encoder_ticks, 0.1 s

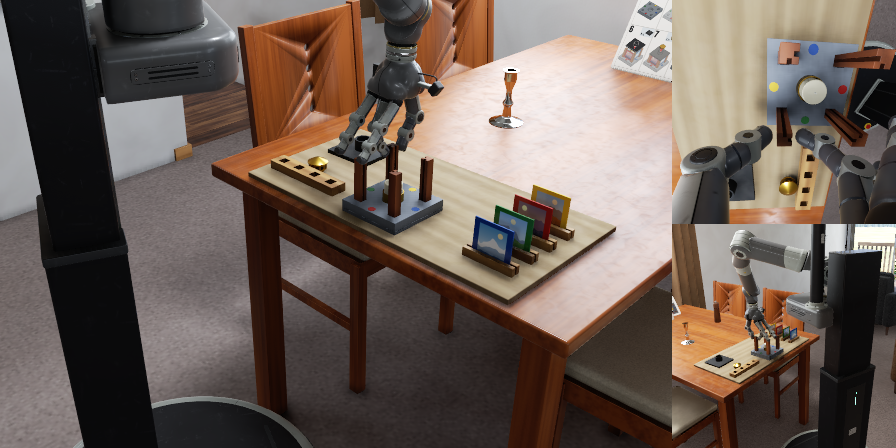R joints -58 69 -49 107 59 57 108, 522 152 133, -6 -2 -100, -92 -39 6, 27, tips 0 -26 176, 30 120 161, 0 24 178, -30 120 161. Torso joints 937. Base. Camera -96 -1181 765, 30 82 -49, 94 -35 -1
1389,2838,1491,3268,2715,2695,3272,27,0,-26,176,30,120,161,0,24,178,-30,120,161,937,0,0,2048

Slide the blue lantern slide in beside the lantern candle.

1379,2810,1472,3282,2686,2709,3278,27,0,-26,175,30,124,158,0,24,178,-30,125,157,937,0,0,2048
